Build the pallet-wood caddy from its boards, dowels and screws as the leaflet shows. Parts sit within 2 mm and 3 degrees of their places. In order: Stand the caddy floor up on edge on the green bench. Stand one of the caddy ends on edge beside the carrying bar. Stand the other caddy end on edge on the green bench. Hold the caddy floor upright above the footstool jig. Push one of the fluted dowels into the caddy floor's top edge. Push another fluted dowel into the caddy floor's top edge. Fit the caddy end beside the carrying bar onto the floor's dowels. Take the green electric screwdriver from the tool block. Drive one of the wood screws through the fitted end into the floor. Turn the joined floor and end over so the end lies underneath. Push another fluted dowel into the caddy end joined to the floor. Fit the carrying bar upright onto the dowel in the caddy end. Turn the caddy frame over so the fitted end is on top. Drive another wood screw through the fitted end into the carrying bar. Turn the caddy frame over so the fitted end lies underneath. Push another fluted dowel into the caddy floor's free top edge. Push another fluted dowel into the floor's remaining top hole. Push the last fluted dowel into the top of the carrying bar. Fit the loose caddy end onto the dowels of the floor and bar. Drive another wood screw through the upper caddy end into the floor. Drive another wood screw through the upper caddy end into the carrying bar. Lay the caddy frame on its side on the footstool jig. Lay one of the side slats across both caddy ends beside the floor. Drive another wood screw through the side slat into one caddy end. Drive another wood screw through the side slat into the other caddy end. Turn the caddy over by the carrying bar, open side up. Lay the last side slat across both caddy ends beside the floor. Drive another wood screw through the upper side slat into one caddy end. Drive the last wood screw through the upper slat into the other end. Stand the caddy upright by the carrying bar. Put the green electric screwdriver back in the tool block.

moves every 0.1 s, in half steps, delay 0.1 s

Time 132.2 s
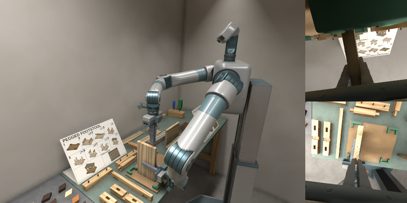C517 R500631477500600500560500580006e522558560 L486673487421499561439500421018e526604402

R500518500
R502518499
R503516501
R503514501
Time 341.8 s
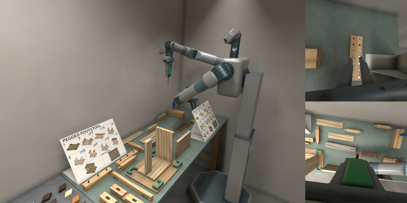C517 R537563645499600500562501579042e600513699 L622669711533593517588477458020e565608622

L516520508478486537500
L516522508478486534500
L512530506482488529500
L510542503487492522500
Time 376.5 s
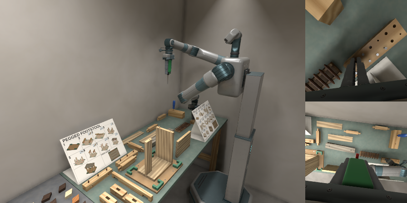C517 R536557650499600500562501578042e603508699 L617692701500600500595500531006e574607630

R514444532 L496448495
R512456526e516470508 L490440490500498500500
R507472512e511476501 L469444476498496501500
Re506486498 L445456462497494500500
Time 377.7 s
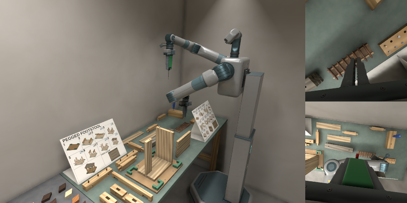C517 R538548655499600500562501578042e607501701 L583675675500600498591501542006e543598603

L414472412497492500500
L416470408497492500500
L419468406497492500500e447464399
L423464403497492500500e452460398
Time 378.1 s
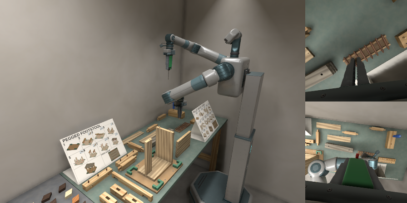C517 R538548655499600500562501578042e607501701 L568670660500600497589501546006e533594585

L426464401497492500500e456458395
L427462399497492500500e462460393
L433462397496492498500e470458392
L439460398497492500500
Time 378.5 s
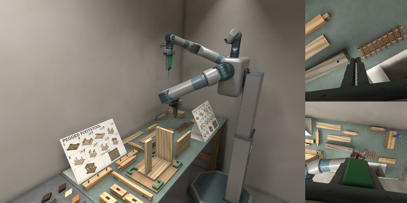C517 R538548655499600500562501578042e607501701 L556665644501600496587501550006e527588571

L443460397497492500500
L446460398497492500500
L449458395497492500500
L452458393497492500500
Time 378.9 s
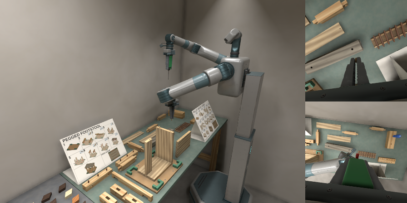C517 R538548655499600500562501578042e607501702 L544657624502600495584501555006e524579546

L457456389497492500500
L459456385499492498500
L462454385500492500500
L466454384500492500500e526438384
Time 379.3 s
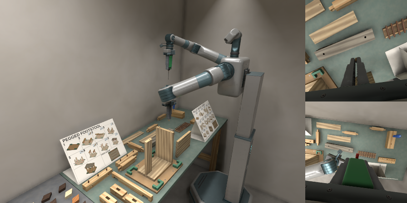C517 R538548655499600500562501578042e607501702 L537651607503600494581501558006e525572530

L472454385498492501500e533440389
L473454384497492500500e539440394
L478454386497492500500e546440393
L479454388500492500500
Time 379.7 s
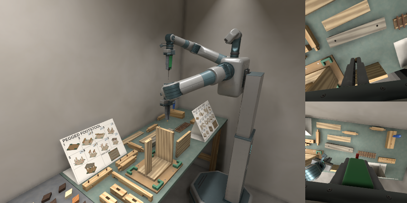C517 R538548655499600500562501578042e607501702 L531642584503600494578502562006e533559505

L484454388500492500500
L486454384500492500500
L491454383501490502500
L492452382501490502500
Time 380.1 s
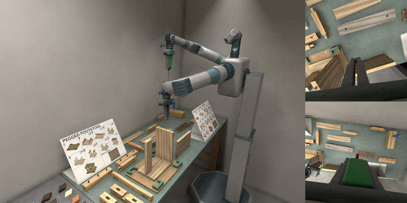C517 R538548655499600500562501578042e607501702 L528635564503600495575501566006e545548487

L496452384501488502500
L498452386501488502500
L502452385501488502500
L506452387501486502500
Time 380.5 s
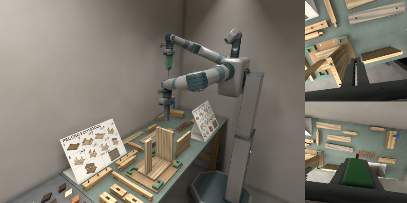C517 R538548655499600500562501578042e607501702 L527628546502600497571501571006e558540475

L510452386502486503500e604448442
L514454391504486505500e606454448
L517466401504486505500
L519482420504488502500
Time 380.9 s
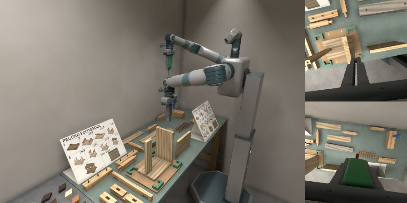C517 R538548655499600500562501578042e607501702 L528620527501600499564501577006e577530464

L516510445501490502500
L508532471
L504540489
L503534498
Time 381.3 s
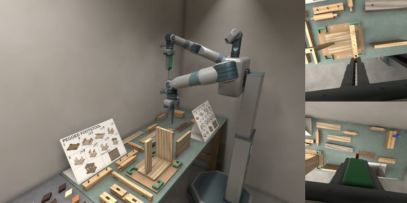C517 R538548655499600500562501578042e607501702 L530623517500600500560500580006e586525461

L504518499
hold
hold
hold
